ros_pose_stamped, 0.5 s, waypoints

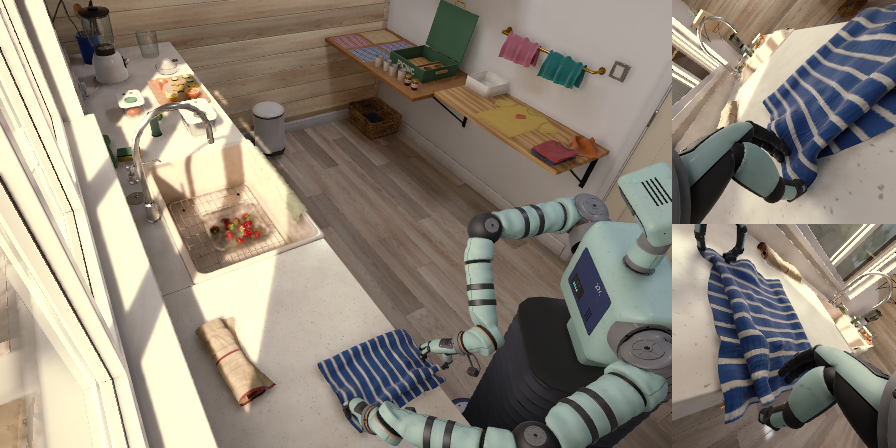R 414 80 930, 0 0 -100, 94 -34 0, 45, tips 13 10 105, 18 68 105, 4 68 105. L 619 274 923, 0 0 -100, -73 69 0, 34, tips 13 -16 104, 18 -62 105, 4 -63 105. Base. Camera 683 792 2063, 4 -74 -67, -99 -11 6
right_pose: {position: {x: 0.4138, y: 0.0804, z: 0.9298}, orientation: {x: -0.820, y: -0.573, z: 0.002, w: 0.001}}
right_gripper: {position: 0.0452}
right_thumb: {thumb_x: 0.0128, thumb_y: 0.0104, thumb_z: 0.1048}
right_index: {index_x: 0.0181, index_y: 0.0684, index_z: 0.1052}
right_middle: {middle_x: 0.0035, middle_y: 0.0681, middle_z: 0.1053}
left_pose: {position: {x: 0.6185, y: 0.2738, z: 0.9234}, orientation: {x: 0.397, y: -0.918, z: 0.001, w: 0.000}}
left_gripper: {position: 0.0341}
left_thumb: {thumb_x: 0.0128, thumb_y: -0.0158, thumb_z: 0.1044}
left_index: {index_x: 0.0177, index_y: -0.0624, index_z: 0.1054}
left_middle: {middle_x: 0.0036, middle_y: -0.0626, middle_z: 0.1053}
base: {forward: 0.0000, left: 0.0000, turn_left: 0.000}

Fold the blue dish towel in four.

right_pose: {position: {x: 0.4129, y: 0.0814, z: 0.9302}, orientation: {x: -0.820, y: -0.573, z: 0.002, w: 0.001}}
right_gripper: {position: 0.0455}
right_thumb: {thumb_x: 0.0129, thumb_y: 0.0105, thumb_z: 0.1048}
right_index: {index_x: 0.0181, index_y: 0.0685, index_z: 0.1052}
right_middle: {middle_x: 0.0033, middle_y: 0.0684, middle_z: 0.1054}
left_pose: {position: {x: 0.6158, y: 0.2764, z: 0.9233}, orientation: {x: 0.397, y: -0.918, z: 0.001, w: 0.001}}
left_gripper: {position: 0.0340}
left_thumb: {thumb_x: 0.0127, thumb_y: -0.0159, thumb_z: 0.1045}
left_index: {index_x: 0.0177, index_y: -0.0628, index_z: 0.1054}
left_middle: {middle_x: 0.0039, middle_y: -0.0633, middle_z: 0.1054}
base: {forward: 0.0001, left: 0.0000, turn_left: 0.000}
